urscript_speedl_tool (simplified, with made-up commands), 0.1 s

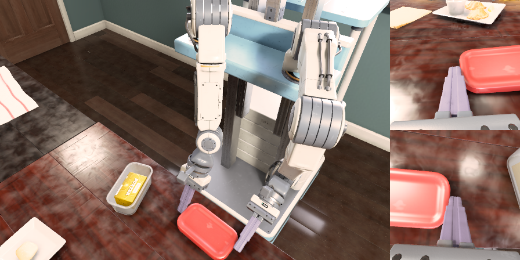R -44 742 447, -32 90 -29, -76 -6 64, 0. L 111 750 335, -60 42 -68, -77 -5 64, 0. Camera 766, -1 69 72, 100 1 0

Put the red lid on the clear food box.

right: speedl(in_tool([0.049, 0.021, -0.108, 0.00, 0.00, 0.00]), a=5)
right: rq_move(255)
left: speedl(in_tool([0.111, 0.014, -0.045, 0.00, 0.00, 0.00]), a=5)
left: rq_move(255)
